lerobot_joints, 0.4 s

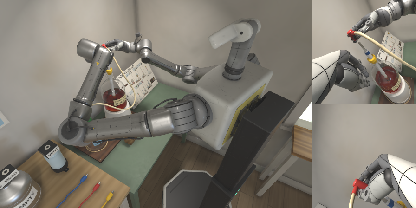R joints 54 11 -33 94 28 -36 107, 738 157 614, 5 100 0, 100 -5 -2, 16, tips 16 34 134, 25 65 136, 7 66 135, -11 77 132. L joints 52 60 -23 120 70 -86 31, 641 254 541, 4 -4 -100, -89 45 -5, 0, tips 18 -48 134, 25 -70 136, 6 -55 136, -11 -56 131. Torso joints 832. Base. Camera -186 598 1107, 54 -49 -69, -67 -74 0
{"right_j1.pos": 53.5, "right_j2.pos": 11.4, "right_j3.pos": -32.9, "right_j4.pos": 94.2, "right_j5.pos": 28.0, "right_j6.pos": -35.9, "right_j7.pos": 107.4, "right_grip.pos": 15, "right_thumb_x.pos": 15.8, "right_thumb_y.pos": 33.5, "right_thumb_z.pos": 133.7, "right_index_x.pos": 25.1, "right_index_y.pos": 65.0, "right_index_z.pos": 136.5, "right_middle_x.pos": 6.6, "right_middle_y.pos": 65.9, "right_middle_z.pos": 135.3, "right_ring_x.pos": -11.2, "right_ring_y.pos": 76.9, "right_ring_z.pos": 132.4, "left_j1.pos": 51.7, "left_j2.pos": 60.1, "left_j3.pos": -22.8, "left_j4.pos": 119.6, "left_j5.pos": 69.7, "left_j6.pos": -86.0, "left_j7.pos": 31.2, "left_grip.pos": 0, "left_thumb_x.pos": 18.0, "left_thumb_y.pos": -47.7, "left_thumb_z.pos": 134.3, "left_index_x.pos": 25.1, "left_index_y.pos": -69.5, "left_index_z.pos": 135.6, "left_middle_x.pos": 6.2, "left_middle_y.pos": -54.9, "left_middle_z.pos": 135.5, "left_ring_x.pos": -11.4, "left_ring_y.pos": -55.6, "left_ring_z.pos": 131.3, "t1.pos": 831.6, "forward.pos": 0.0, "left.pos": 0.0, "turn_left.pos": 0.0}

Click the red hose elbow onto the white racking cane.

{"right_j1.pos": 53.5, "right_j2.pos": 11.3, "right_j3.pos": -33.0, "right_j4.pos": 94.2, "right_j5.pos": 28.0, "right_j6.pos": -36.0, "right_j7.pos": 107.4, "right_grip.pos": 1, "right_thumb_x.pos": 19.7, "right_thumb_y.pos": 55.2, "right_thumb_z.pos": 126.6, "right_index_x.pos": 23.2, "right_index_y.pos": 51.9, "right_index_z.pos": 132.1, "right_middle_x.pos": 5.8, "right_middle_y.pos": 58.4, "right_middle_z.pos": 132.2, "right_ring_x.pos": -11.2, "right_ring_y.pos": 76.9, "right_ring_z.pos": 132.3, "left_j1.pos": 58.4, "left_j2.pos": 59.1, "left_j3.pos": -23.9, "left_j4.pos": 112.9, "left_j5.pos": 77.5, "left_j6.pos": -89.0, "left_j7.pos": 21.3, "left_grip.pos": 0, "left_thumb_x.pos": 17.5, "left_thumb_y.pos": -46.5, "left_thumb_z.pos": 134.9, "left_index_x.pos": 25.2, "left_index_y.pos": -59.8, "left_index_z.pos": 135.7, "left_middle_x.pos": 6.2, "left_middle_y.pos": -55.2, "left_middle_z.pos": 135.6, "left_ring_x.pos": -11.5, "left_ring_y.pos": -55.5, "left_ring_z.pos": 131.3, "t1.pos": 831.5, "forward.pos": 0.0, "left.pos": 0.0, "turn_left.pos": 0.0}
